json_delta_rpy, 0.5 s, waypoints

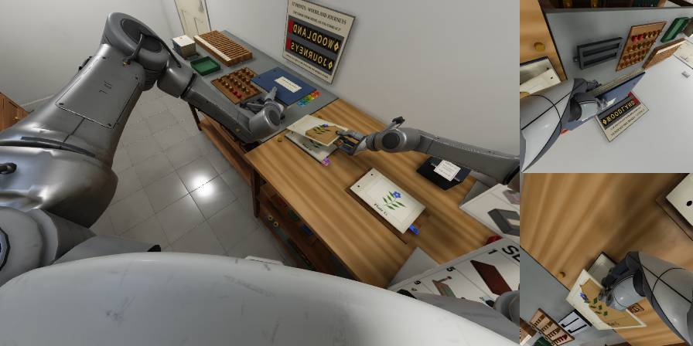R 704 -234 977, 65 74 -18, 0 -24 -97, 0, tips 17 43 133, 24 57 135, 5 54 135, -12 51 131. L 768 43 1147, 87 -15 47, -48 1 88, 30, tips 26 -86 118, 32 -127 126, 6 -135 133, -21 -128 127. Base. Head 9 57. Camera 127 9 1512, 53 9 -84, 16 -99 0

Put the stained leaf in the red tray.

{"right": {"position": {"x": 1.0, "y": 1.1, "z": 18.4}, "rotation": {"roll": -0.8, "pitch": 1.1, "yaw": 0.4}, "thumb": {"thumb_x": 4.0, "thumb_y": 44.0, "thumb_z": -28.0}, "index": {"index_x": -4.9, "index_y": -27.3, "index_z": -15.1}, "middle": {"middle_x": -0.1, "middle_y": -16.0, "middle_z": -9.5}, "ring": {"ring_x": 0.7, "ring_y": -6.2, "ring_z": -3.2}}, "left": {"position": {"x": -0.2, "y": -0.1, "z": 1.8}, "rotation": {"roll": -0.1, "pitch": -0.6, "yaw": 0.0}, "grip": 0.14, "thumb": {"thumb_x": 5.5, "thumb_y": -20.9, "thumb_z": -22.4}, "index": {"index_x": -2.6, "index_y": 28.9, "index_z": 8.0}, "middle": {"middle_x": 0.0, "middle_y": -0.3, "middle_z": 0.6}, "ring": {"ring_x": 0.7, "ring_y": 3.8, "ring_z": 1.3}}}
